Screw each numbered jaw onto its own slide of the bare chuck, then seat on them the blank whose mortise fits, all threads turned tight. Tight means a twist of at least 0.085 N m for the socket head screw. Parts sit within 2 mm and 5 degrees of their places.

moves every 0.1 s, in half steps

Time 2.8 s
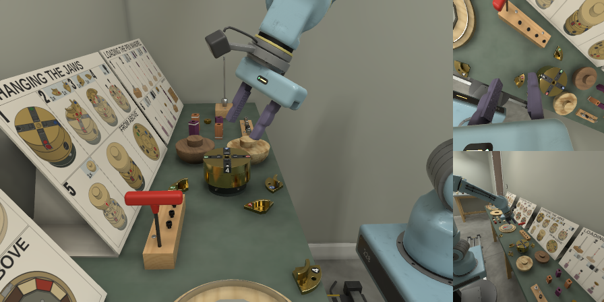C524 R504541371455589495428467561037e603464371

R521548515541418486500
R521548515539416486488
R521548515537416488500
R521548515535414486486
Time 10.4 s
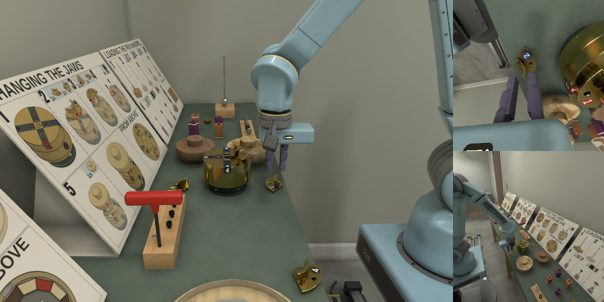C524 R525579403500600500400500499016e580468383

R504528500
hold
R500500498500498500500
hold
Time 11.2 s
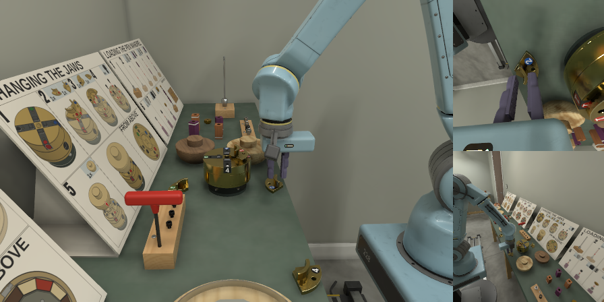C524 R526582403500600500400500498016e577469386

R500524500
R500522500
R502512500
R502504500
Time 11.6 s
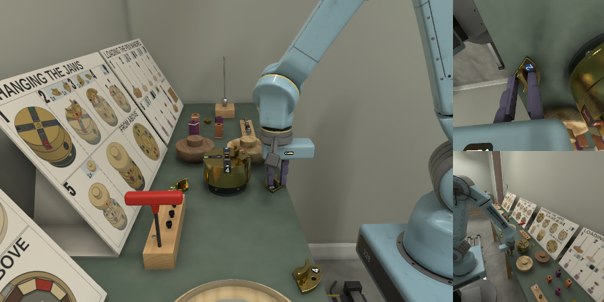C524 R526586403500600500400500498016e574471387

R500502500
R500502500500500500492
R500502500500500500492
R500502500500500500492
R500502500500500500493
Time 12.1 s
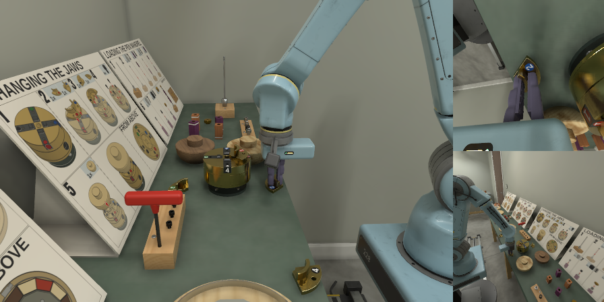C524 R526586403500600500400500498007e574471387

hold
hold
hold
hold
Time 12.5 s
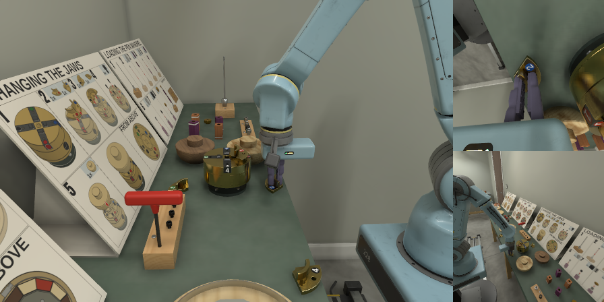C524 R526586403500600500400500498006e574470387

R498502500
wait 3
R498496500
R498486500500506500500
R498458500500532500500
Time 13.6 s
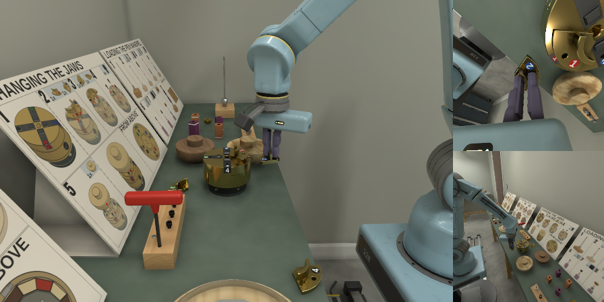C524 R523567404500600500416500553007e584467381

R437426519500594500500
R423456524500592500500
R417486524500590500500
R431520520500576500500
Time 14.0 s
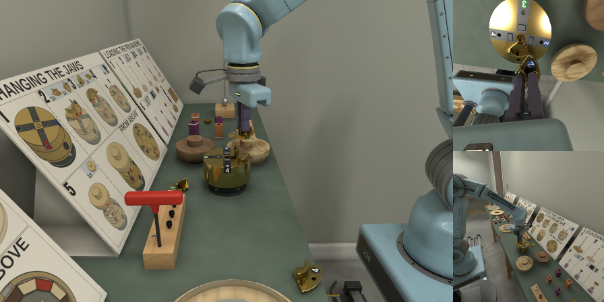C524 R507556409501600500469500595006e575469382

R455540514500560502500
R480546507500536502500
R494540502502514500500
R500524500
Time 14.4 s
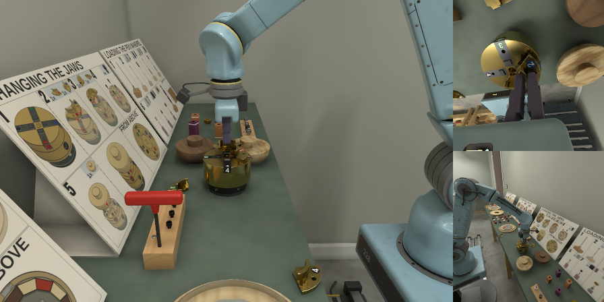C524 R501565411501600500499500600006e566473383

hold
hold
R500504496498494504500
R498502492498490508500
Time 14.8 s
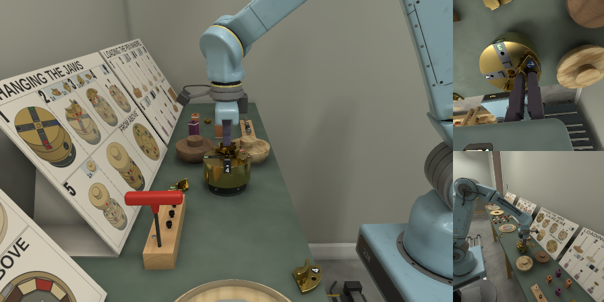C524 R501565410499600500498500600006e567473383

R500506494
R500508498
R500508500
R500510500
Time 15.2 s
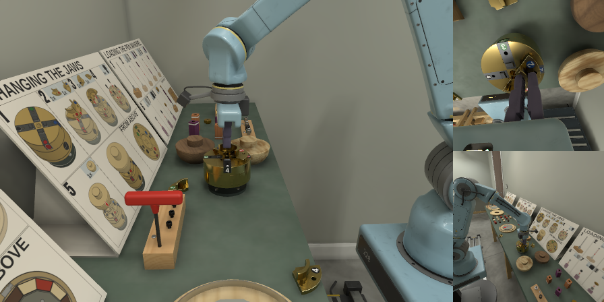C524 R501566410497600499495501600006e567473383

hold
hold
R500512500500500500510
hold
hold
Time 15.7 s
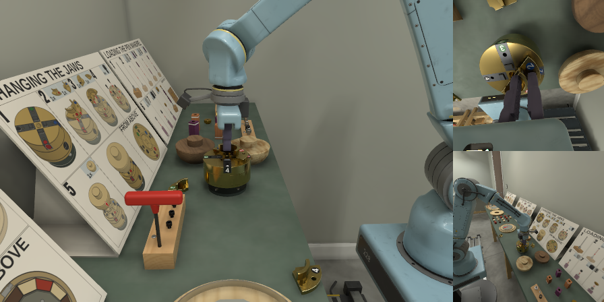C524 R501568410497600499495501600016e567473383

hold
hold
hold
hold
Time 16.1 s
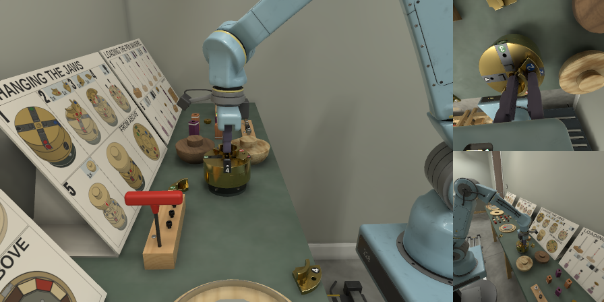C524 R501568410497600499495501600016e567473383

R500482500
R496466500500496500500
R472460493500476500500e500502506
R441470483502452498500e473514511
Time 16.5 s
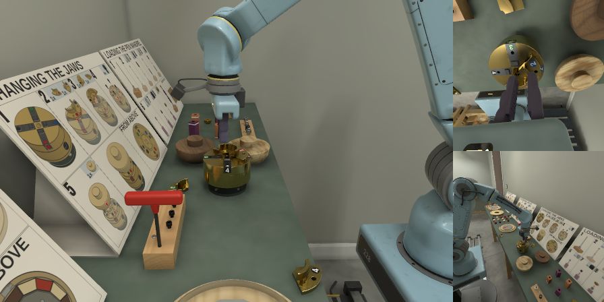C524 R497561409497600499482500598016e568473383

R415504476502436498500
R405542473502430498500
R415570478502432498500
R437580483502438498500
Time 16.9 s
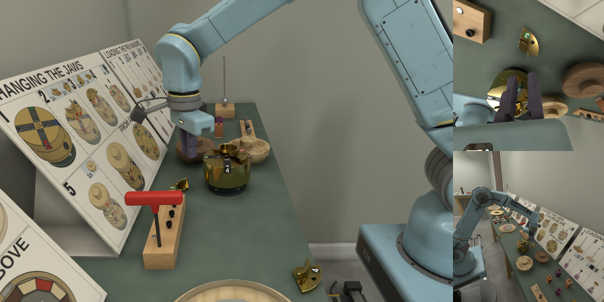C524 R479570404499600500437500578016e552481386

R460574490502448498500
R480562495500462500500
R494534498500480500500
hold
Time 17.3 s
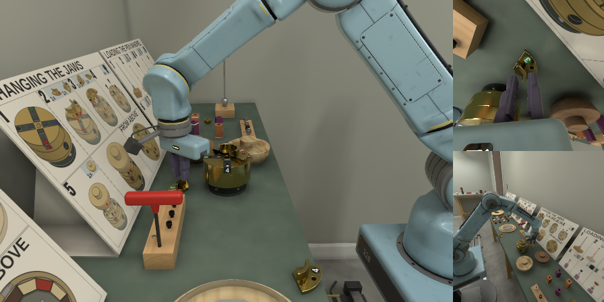C524 R475581402501600500421500561016e543488389

hold
hold
R502504498500502500500
R504508498500504500500
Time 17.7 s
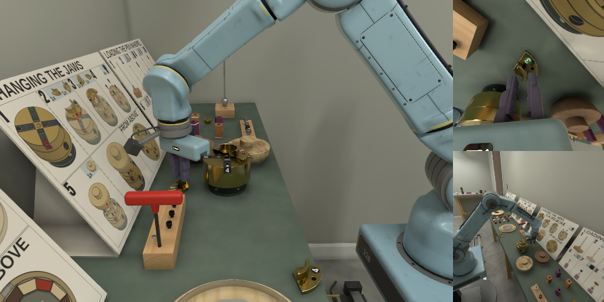C524 R475582402500600500421500562016e543488389

R502514498
R502518500
R502516500
R502510500
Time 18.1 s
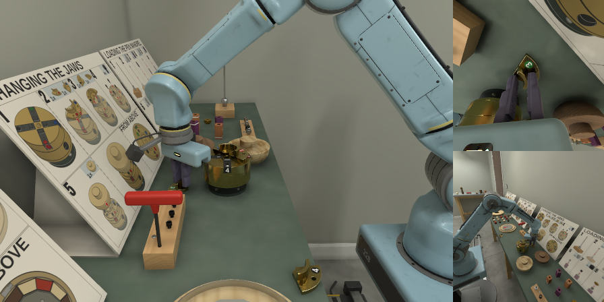C524 R475585402500600500422500562016e542489389

R500506498
hold
hold
R500498500500500500484
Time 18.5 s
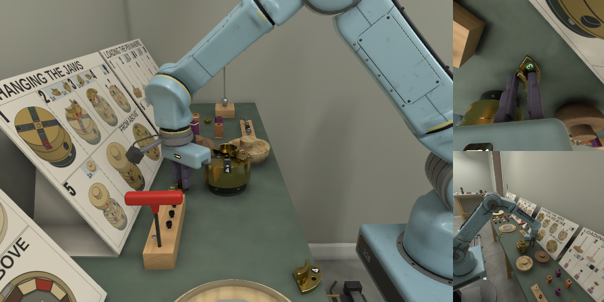C524 R475585402500600500422500562016e542489389

hold
hold
hold
hold
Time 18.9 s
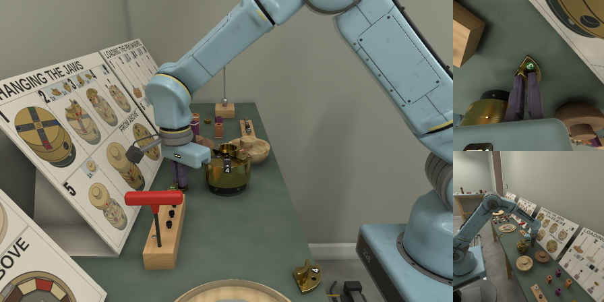C524 R475585402501600500422500562006e542489389

hold
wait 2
R500496502
R500484502
R504458500e522482503
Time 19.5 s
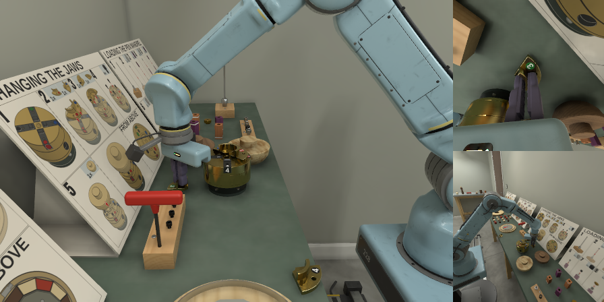C524 R475584402500600500422500562005e543488389

R510432499
R524416501500498500500
R536414502500488500500
R550430505500456500500
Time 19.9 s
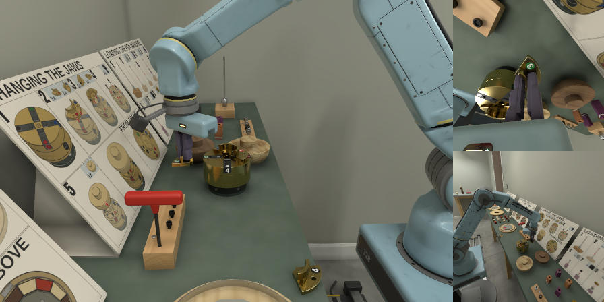C524 R480567402500600500419500559005e552481388

R558452505500426500500
R560476505500416500500
R554496503500424500500
R534518502500450498500
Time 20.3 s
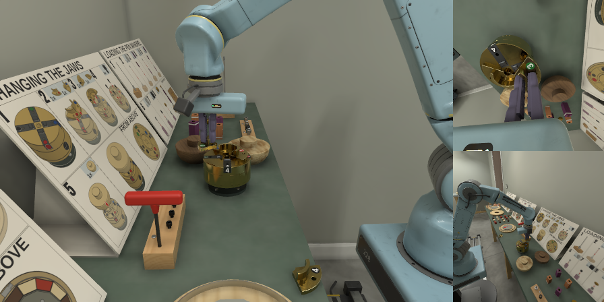C524 R492561403499600500400499508005e565475389

R512528501500480498500
R500522498
R500506500
hold
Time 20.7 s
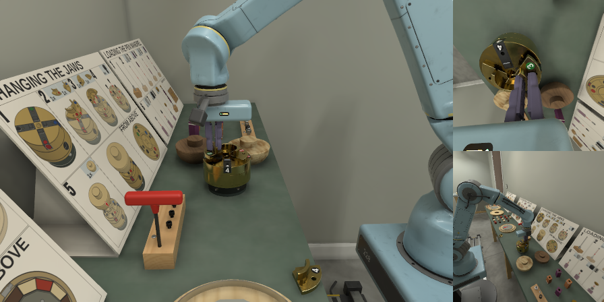C524 R494565403500600500400500499005e564475390

R500500500
hold
R504502500
R508506500
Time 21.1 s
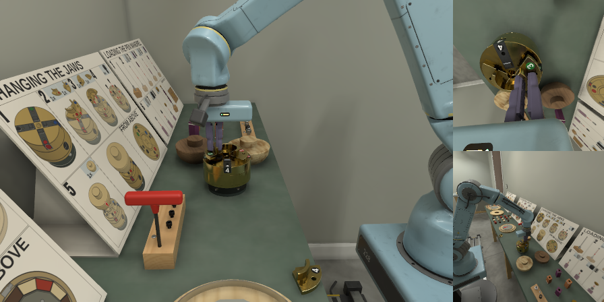C524 R494566403500600500400500499005e564475390

R506508500
R502508500
R500508500
R500508500
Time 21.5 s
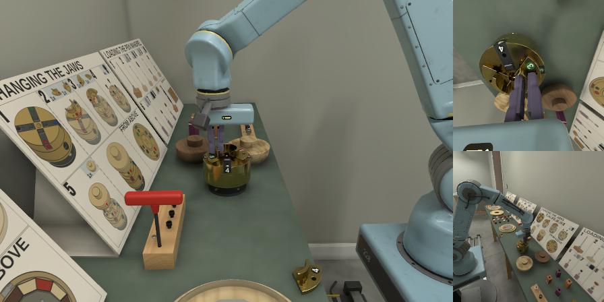C524 R495567403500600500400500499005e564475390

hold
hold
R500506500500500502510
R498506500
R498506500500500500500
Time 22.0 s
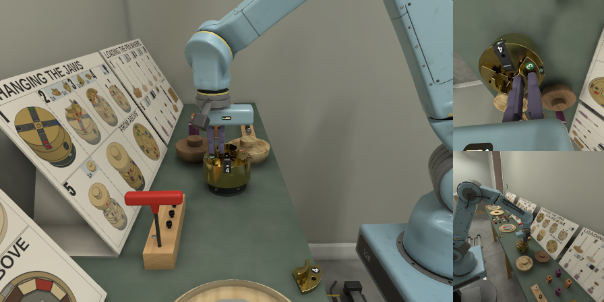C524 R495568403500600500400500499014e564475390

hold
hold
hold
R500484500
R502466496500494500500
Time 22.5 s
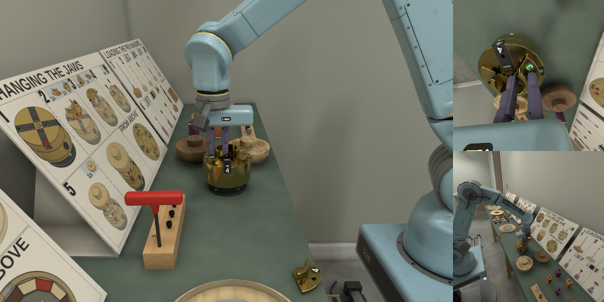C524 R495567403500600500400500499016e564475390

R513454479500468500500
R524456455500440500500
R538474430500418500500
R547496412500410500500
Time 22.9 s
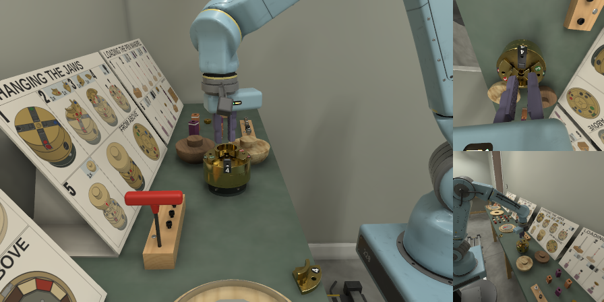C524 R500559394500600500408500460016e572471386

R551512405500404500500
R551520407500404500500e533488482
R551526407500404500500
R551528409500406500500
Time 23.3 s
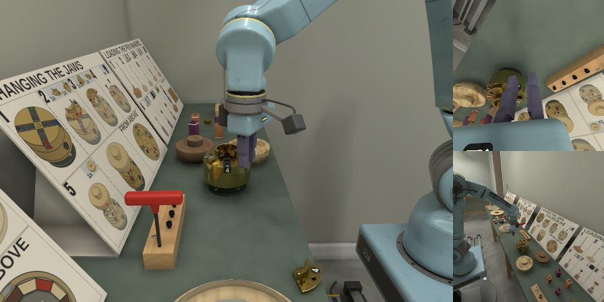C524 R510563374500600500457500409016e580468381

R549532406500406498500
R549536408500404498500
R549540410500404500500
R547540414500408500500
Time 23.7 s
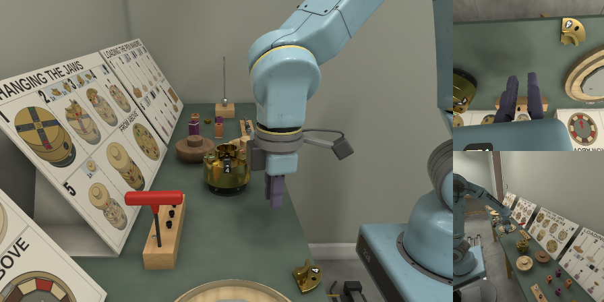C524 R521570354500600500528500404016e580468377

R542540422500416500500
R536538432498424500500
R529536447498438500500e464512500
R520532465500454500500
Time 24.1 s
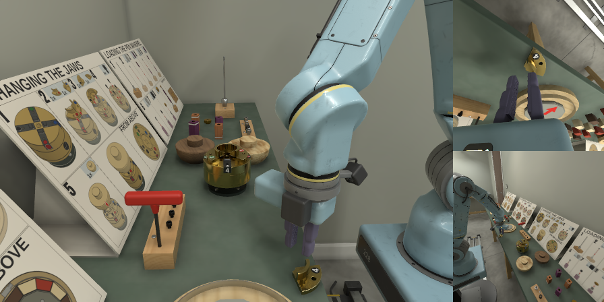C524 R529579339500600500576500435016e574470375

R509520482500474500500
R502506494
R500500500
hold
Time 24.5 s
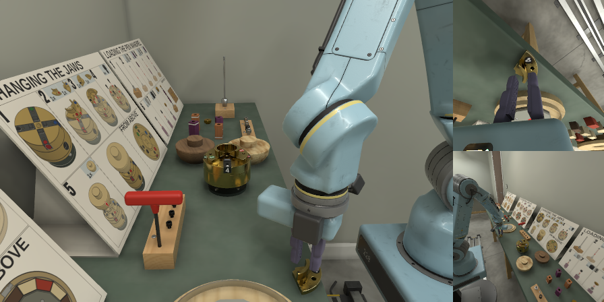C524 R530581336500600500583500444016e571471375

hold
R500504502500506500500
R498508502500510500500
R498518502
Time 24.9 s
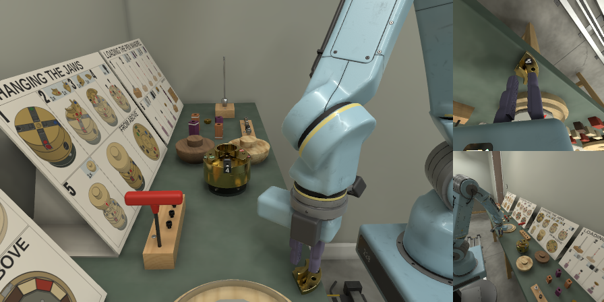C524 R530582337500600500580500440016e570471375

R500524500
R500520500
R500512500
hold
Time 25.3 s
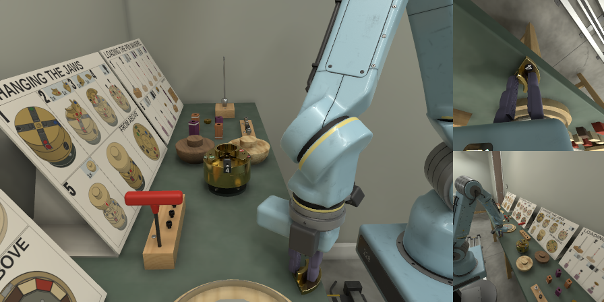C524 R530586337500600500580500440016e567472374

R500502500
R500502500500500500492
R500502500500500500492
R500502500500500500492
R500502500500500500493
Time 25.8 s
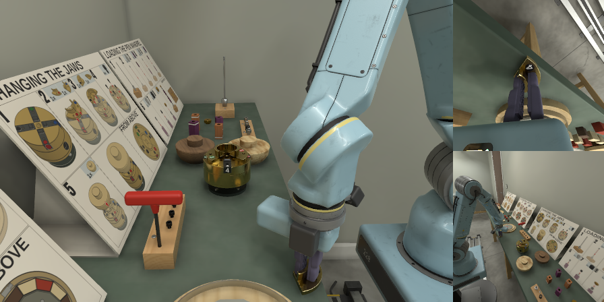C524 R530586337500600500580500440007e567472374

hold
hold
hold
hold
